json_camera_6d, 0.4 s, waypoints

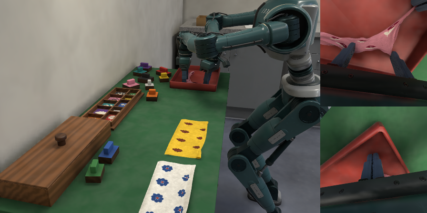R 218 -110 1436, -15 87 48, -59 31 -75, 1. L 125 -134 1499, 1 92 39, -18 39 -90, 81. Base. Camera 490, 0 -92 -40
{"right": {"position": [0.218, -0.110, 1.436], "rotation": [0.796, 0.391, -0.463, -0.588, 0.314, -0.746], "gripper": 0.001}, "left": {"position": [0.125, -0.134, 1.499], "rotation": [0.983, 0.058, -0.172, -0.181, 0.389, -0.903], "gripper": 0.081}, "base": [0.000, 0.000, 0.000]}

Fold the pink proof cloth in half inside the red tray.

{"right": {"position": [0.217, -0.108, 1.436], "rotation": [0.797, 0.386, -0.465, -0.588, 0.316, -0.744], "gripper": 0.016}, "left": {"position": [0.125, -0.124, 1.500], "rotation": [0.984, 0.048, -0.170, -0.175, 0.390, -0.904], "gripper": 0.081}, "base": [0.000, 0.000, 0.000]}
